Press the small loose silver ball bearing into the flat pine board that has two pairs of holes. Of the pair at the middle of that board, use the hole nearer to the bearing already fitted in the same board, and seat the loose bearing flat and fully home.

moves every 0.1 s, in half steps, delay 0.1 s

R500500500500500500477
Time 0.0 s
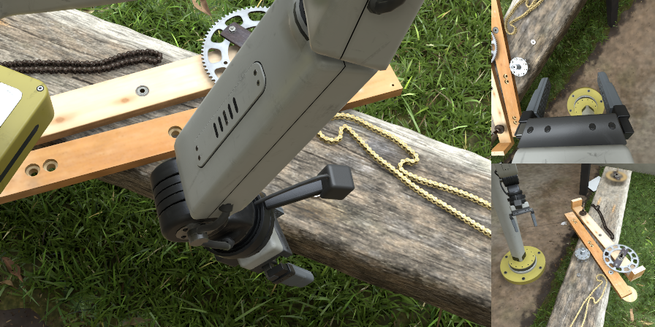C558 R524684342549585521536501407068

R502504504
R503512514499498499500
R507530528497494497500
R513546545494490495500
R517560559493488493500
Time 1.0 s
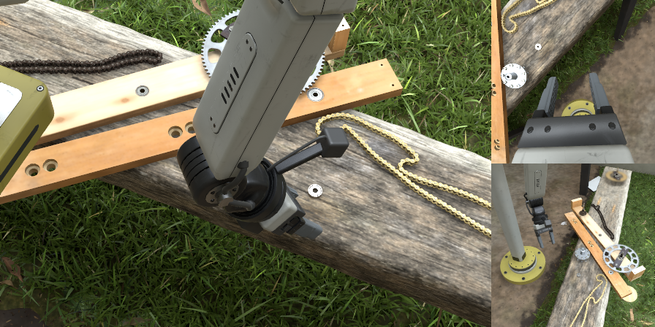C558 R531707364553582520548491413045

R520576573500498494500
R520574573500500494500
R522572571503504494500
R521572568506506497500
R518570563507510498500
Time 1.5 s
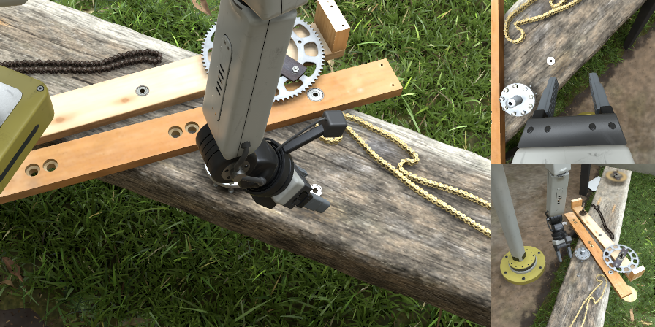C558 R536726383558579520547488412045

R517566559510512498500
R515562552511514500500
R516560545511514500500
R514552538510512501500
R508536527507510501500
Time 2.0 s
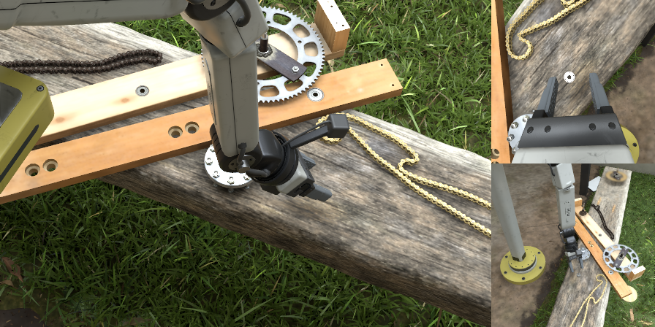C558 R541743397561577520536496407045

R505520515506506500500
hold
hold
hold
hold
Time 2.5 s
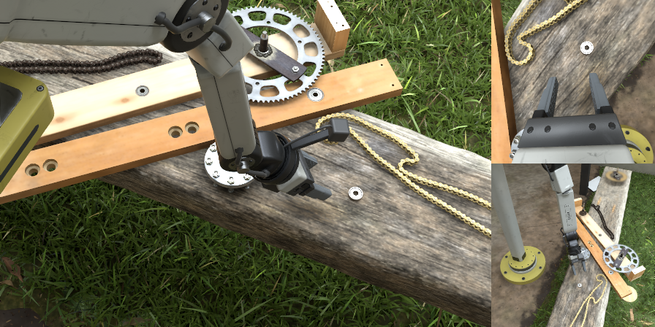C558 R541747399561576521533499406045

R490492502499502499495
R478482507497504497500
R457466512495512493500
R437456515495520490500
R423460519498528487500
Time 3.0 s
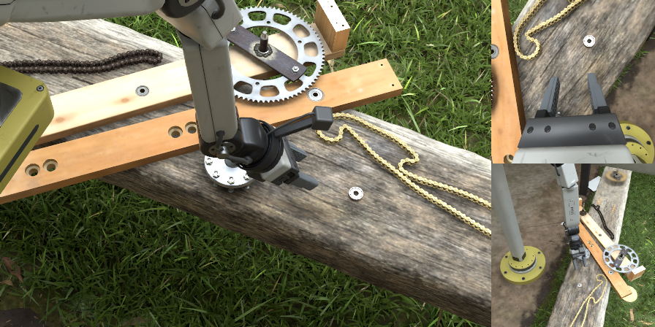C558 R535742401565575515527496404040

R419470521501534487500
R417484519505536488500
R423496519507534490500
R440504513505528494500
R461504507506518497500
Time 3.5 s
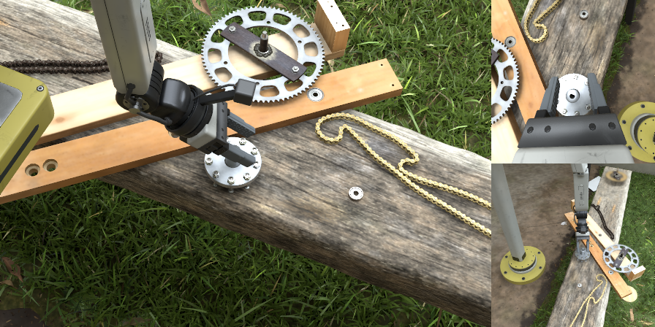C558 R514737406574568497498497400040

R480502504
hold
hold
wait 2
R503506500500502500494
R503514500
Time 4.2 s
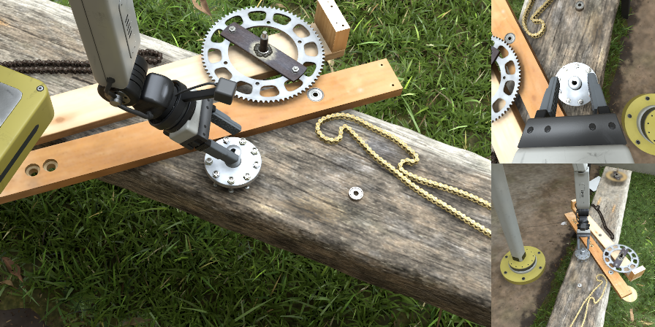C558 R511737407574567494493499400040

R501522499
R500526500
R500522500
R500516500
R500510500
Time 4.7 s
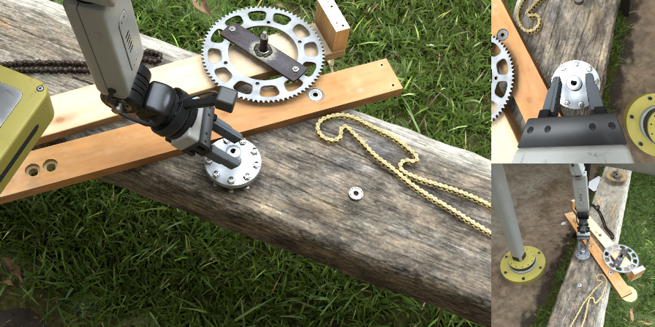C558 R511742407574567493492499400034

R500504500
hold
R500500500501500501466
hold
hold
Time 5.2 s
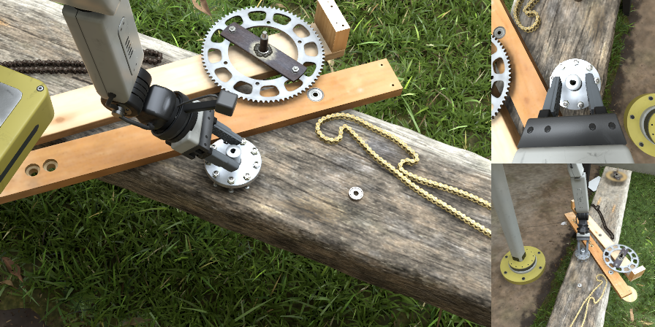C558 R511744407574567494492500400033

hold
hold
R500496500
R500490500
R501484501
R500480500
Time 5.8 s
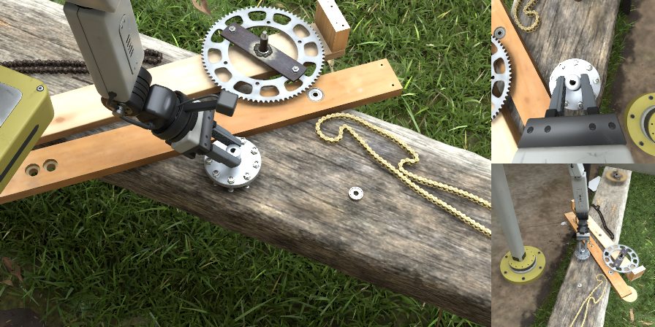C558 R511743407574568494492500400021

R499484501500500497500
hold
R500498500
hold
hold
R510498498500498500500
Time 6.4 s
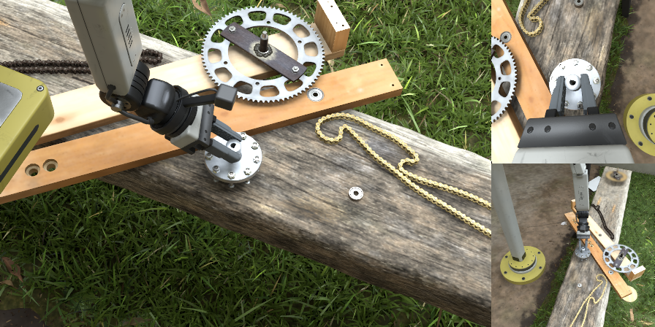C558 R511740407574567494492500400021

R525498493500496500500
R550498489500492500500
R572498484500486500500
R588498481500484500500
R595498479500482500500
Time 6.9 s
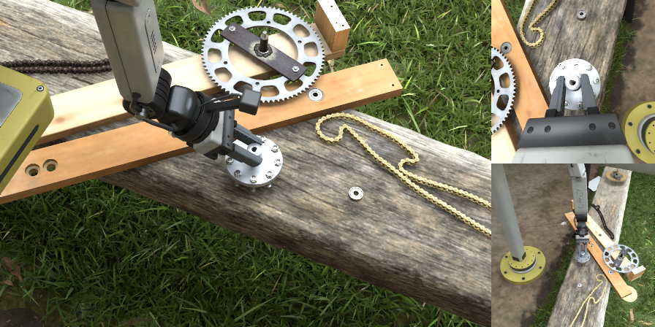C558 R521740405574567498498500400021

R600498477500482500500
R598498476500482500500
R593496479500484500500
R581498482500486500500
R557502488500488500500
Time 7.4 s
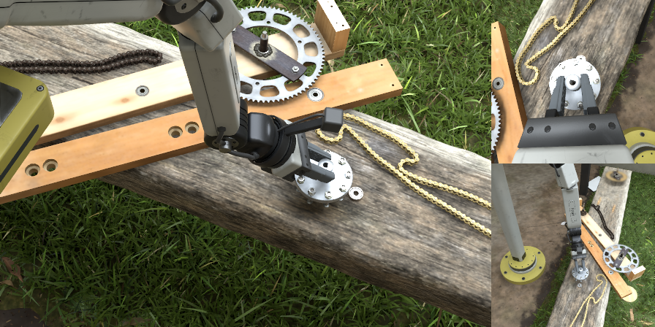C558 R546740399573567510513500401021

R536510493
R517516496500496497500
R504518498
R500512500500500500500
hold
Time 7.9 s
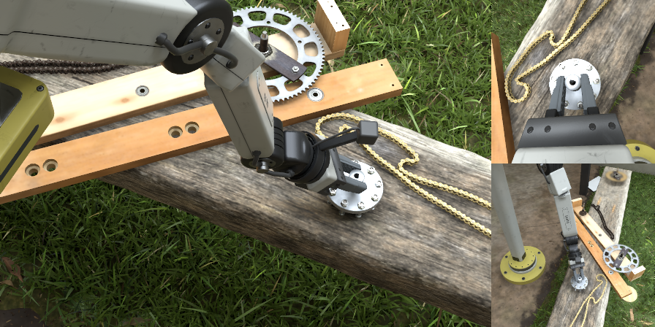C558 R555743397573567515520500402021

hold
hold
R493500499500502500500
R486500498500506500500
R476498494500512500500
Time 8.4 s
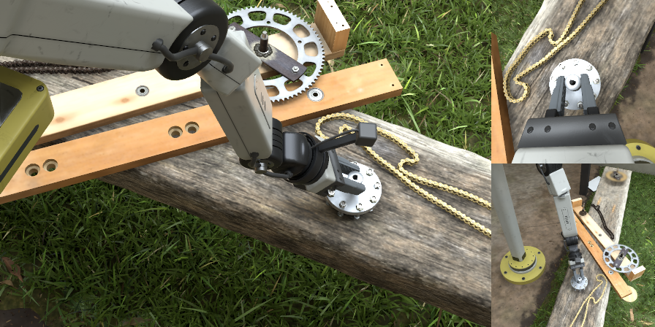C558 R554743397573567513518500402021

R470498494500516500500
R466500493500518500500
R464500492500518500500
R464498492500518500500
R464498492500518500500
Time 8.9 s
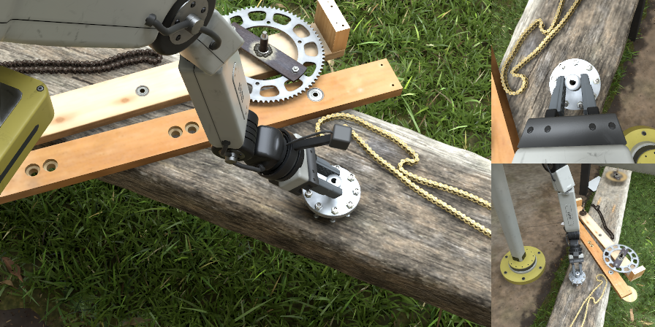C558 R546743395574567503504500400021

R463500493500518500500
R466500493500518500500
R473500494500514500500
R481498497500510500500
R491490498
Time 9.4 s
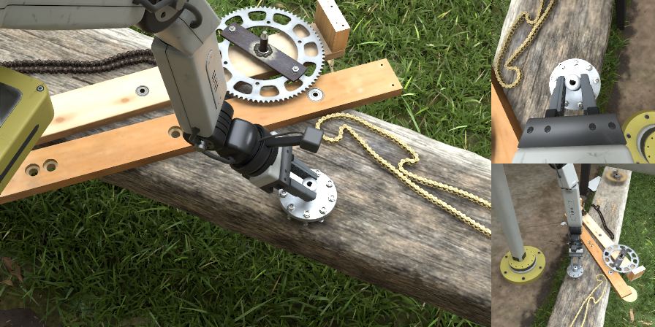C558 R538743393574567492489500401021

R497482500
R496478504500498500500
R485482511
R463490523
R439498531499498499500
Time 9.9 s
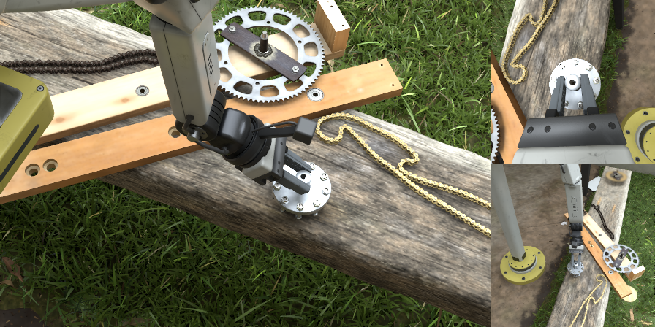C558 R535739394573567491488500401021

R422502540
R415506542500496500500
R424504539
R440504529
R461506519
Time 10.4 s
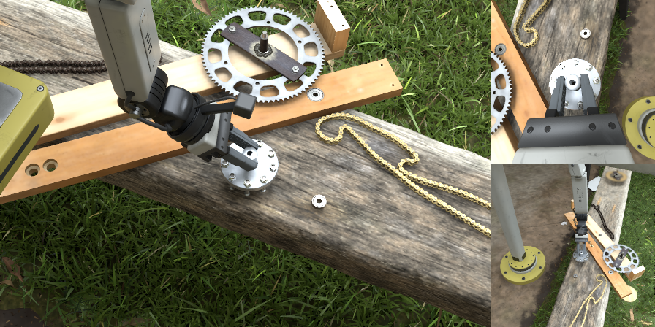C558 R515740404574567493491500400021

R476512511
R489514506
R497514503
R500510500
hold
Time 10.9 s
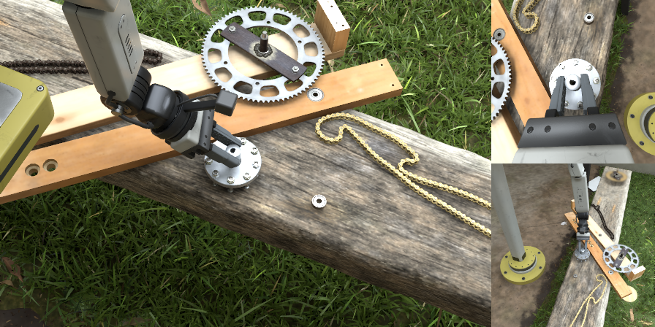C558 R511743406574567493491500400021

hold
hold
R500500500500498500515
hold
R500500500500500500500
hold
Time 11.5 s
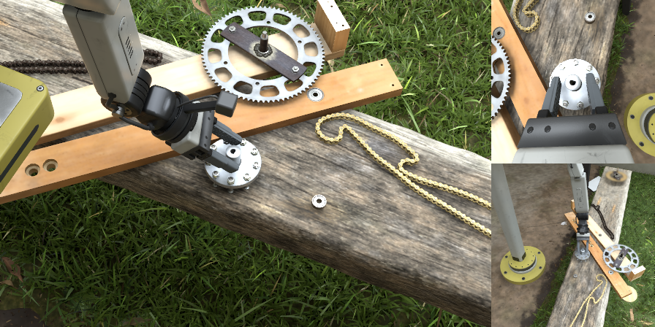C558 R511744406574567494492500400036

R504496498500500500506
R508486497
R522476493499496501500
R542472487496490502500
R560482476494482503500
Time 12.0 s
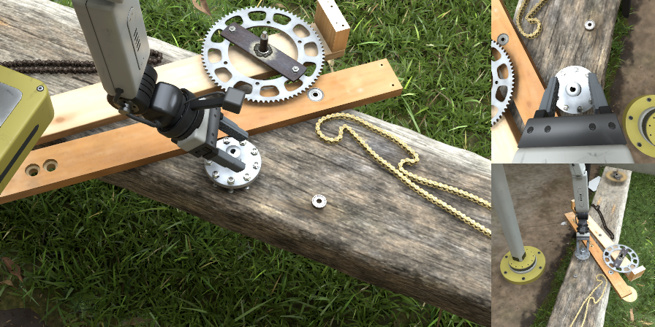C558 R514740405574568494493499400042

R571498470492472506500
R572514469493468507500
R571522470496470507500
R567530472500474508500
R563532473502478507500
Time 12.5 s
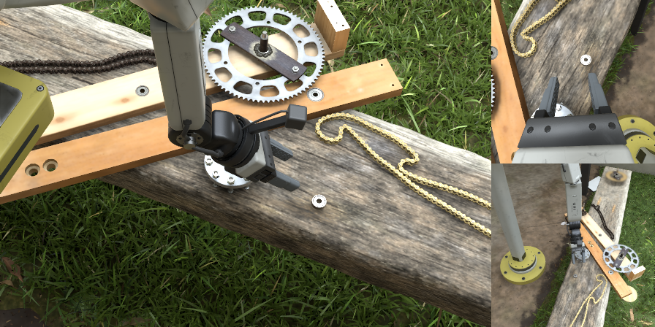C558 R533742398569572508517495402042

R553528478503484506500
R538520486503490506500
R521512492
R508504497
hold
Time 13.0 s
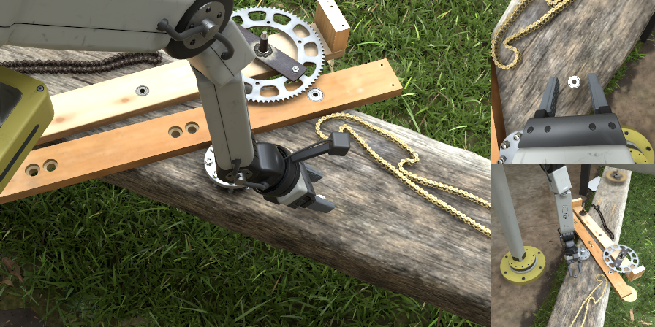C558 R543748394565575517528498404042

hold
hold
R501506501500500500491
R501512501503502500500
R500518500503504500500
R500520500504504501500
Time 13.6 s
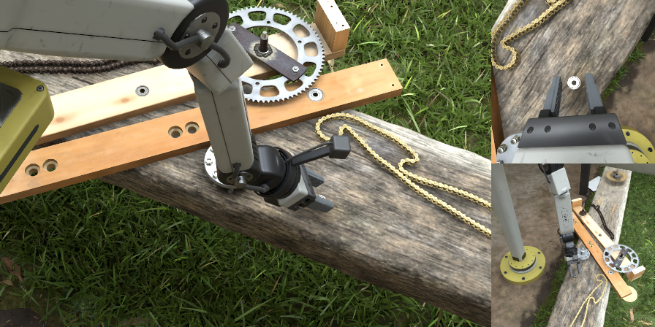C558 R543749394565574517527499404033

R499520501
R500514500
R500508500
hold
hold
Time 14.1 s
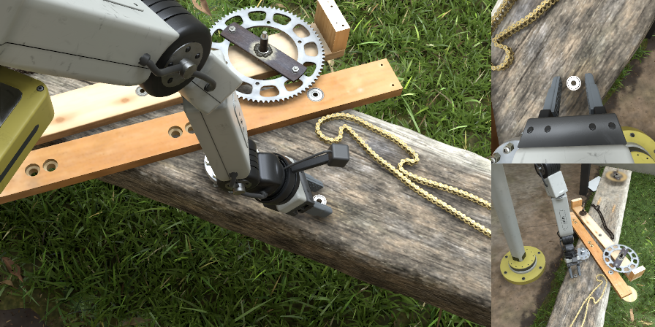C558 R543753394565574517525500403033

R500500500500500500467
hold
hold
hold
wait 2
R499490504499500499500
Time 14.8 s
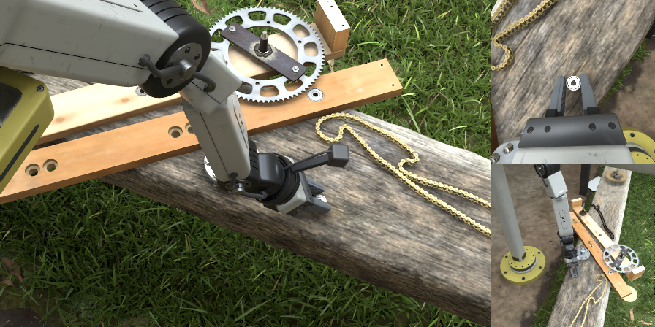C558 R543753394565574517525500403021

R496476513499498499500
R490456529497492497500
R479444541495488493500
R461444557497488492500
R443456568498490490500
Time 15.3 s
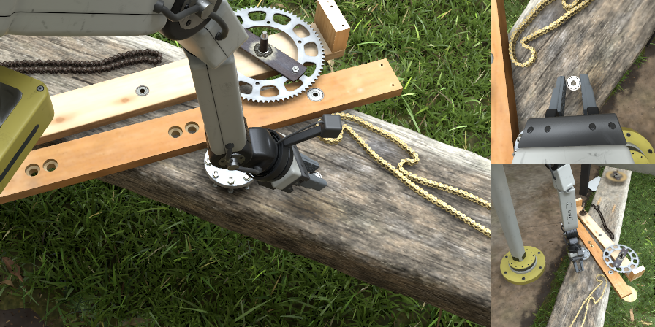C558 R540743400566572519531497405021

R431474572502492491500
R424490571505494491500
R422500570508496494500
R422504567508498494500
R426506554508498494500
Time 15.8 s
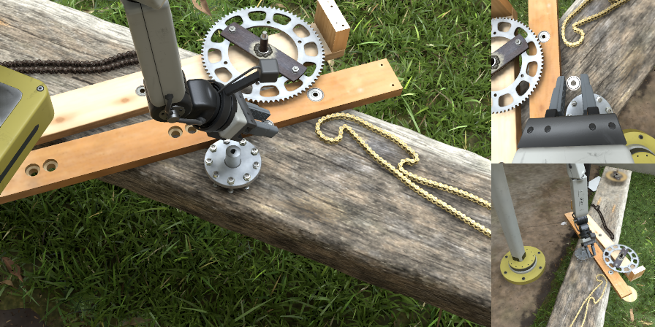C558 R521739419570567526536498407021

R431510540505496494500
R433520520504496496500
R438526506504496496500
R453524495503496497500
R470518494
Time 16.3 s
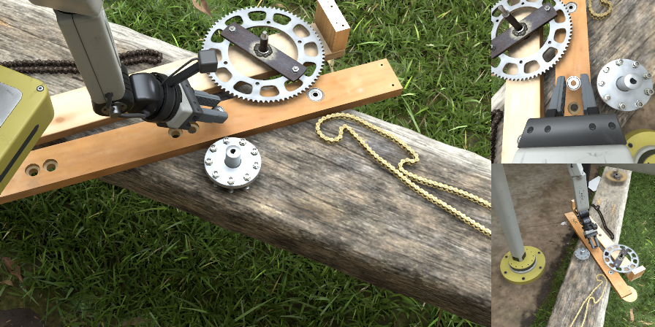C558 R504743426572562531539500408021

R487508496
hold
R500500500
hold
hold
R494502497
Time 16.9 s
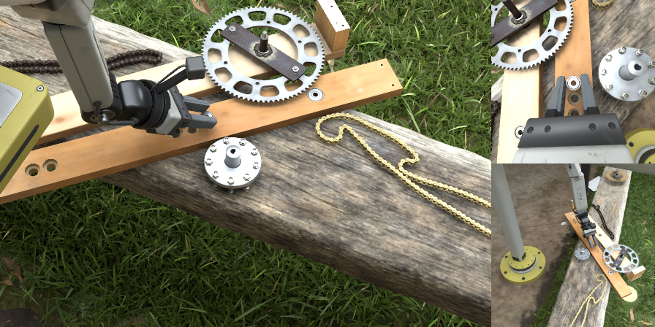C558 R501745425572562531539500408021

R487504496
R480508495
R477508495
R481510494
R487510496
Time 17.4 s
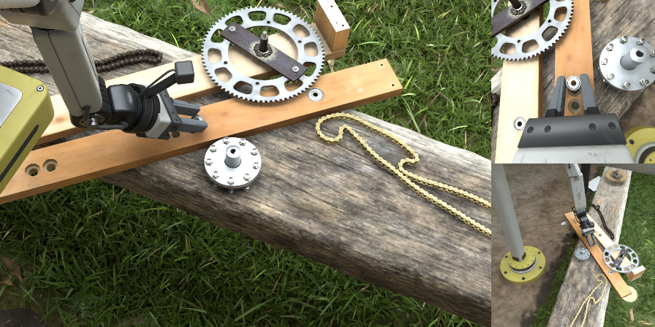C558 R497746424572562531539500408021

R493508499
R497506500
R497504497
R497502497
R497502500497500506500
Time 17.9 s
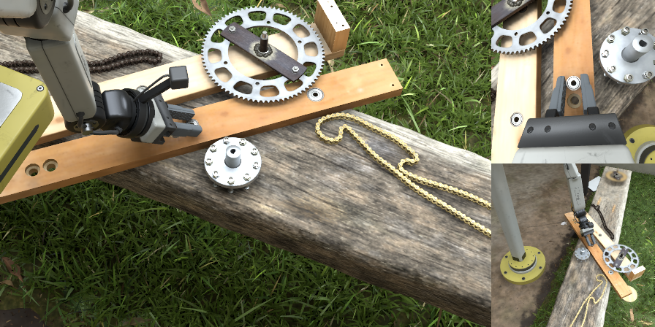C558 R495748423572562531539500408021

R500504500493500513500
R500504500490500520500
R500504500490500523500
R500502500494500516500
hold
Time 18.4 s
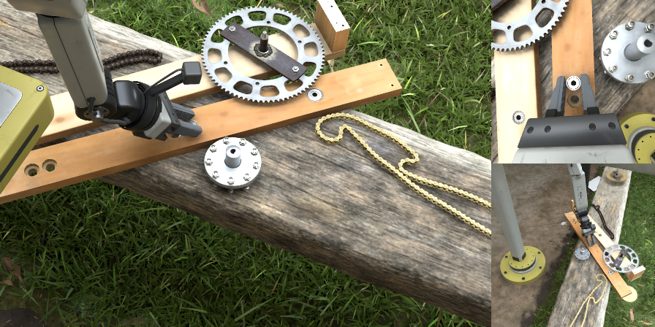C558 R495749423563573527539500408021

hold
R500500500500500500510
R500500500500500500505
hold
hold
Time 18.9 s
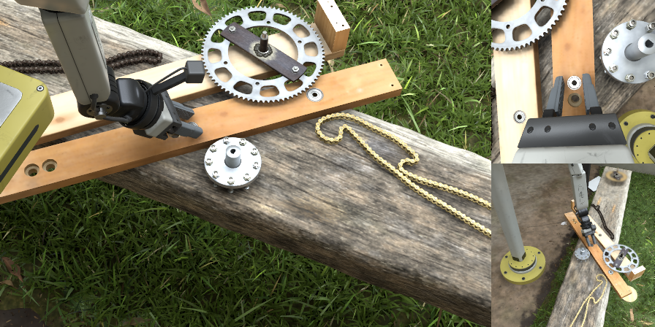C558 R495749423562574527539500408026

hold
R500496500
R500492500500500500474
R501490501
hold
R500500500
R500504500
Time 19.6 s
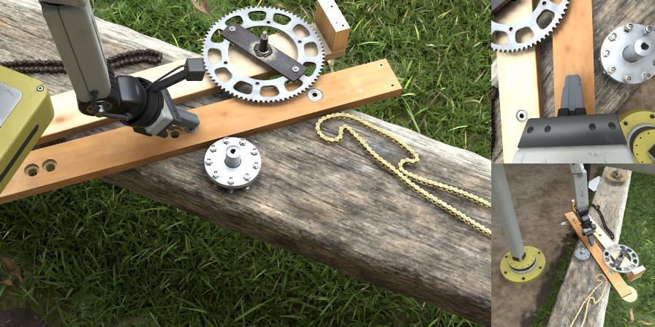C558 R495747423562574527539500408000

R499508499
R499512499
R500512500
R501510501
R501514501
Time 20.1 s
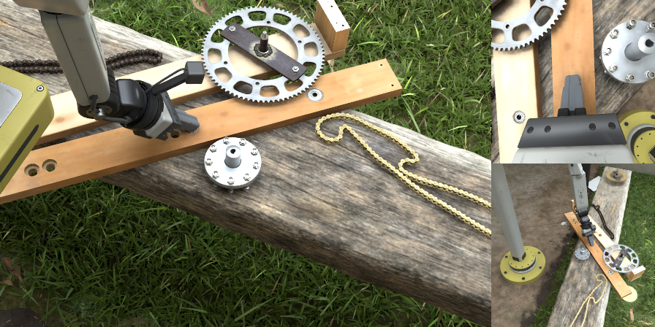C558 R495749423562574527539500408000

R503516500
R500500500500500500510
R500500500500500500505
hold
hold
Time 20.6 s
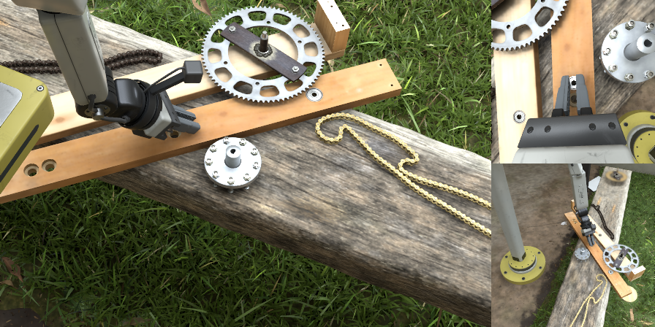C558 R495749423563573526539499408001

hold
R500488500
R499474499499498501540
R491452498493492499500
R484440494487486499500
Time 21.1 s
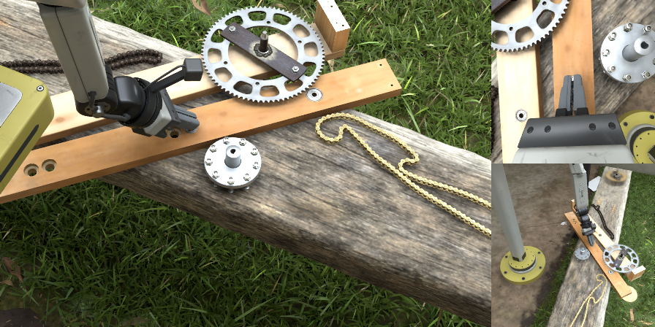C558 R495746423562573527540500408013

R484446496489486498500
R490464496491490498500
R494482497
R499494499497498500500
hold
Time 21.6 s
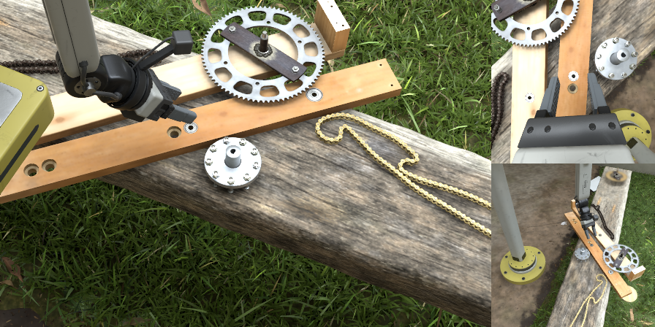C558 R492735422561575526548492413040

hold
hold
hold
hold
hold
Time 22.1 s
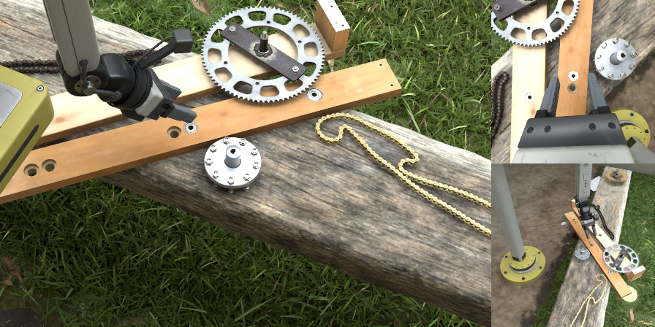C558 R492735422561575526548491413040

hold
hold
hold
hold
hold
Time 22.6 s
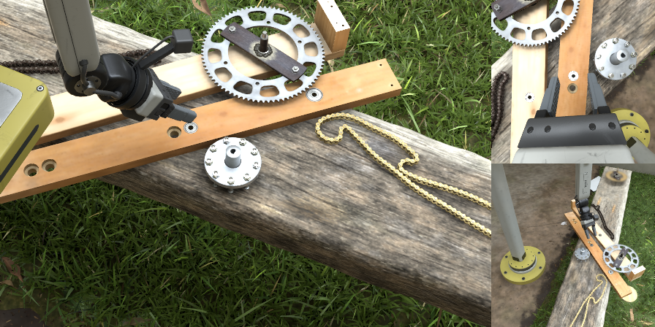C558 R492735422561575526548491413040

done
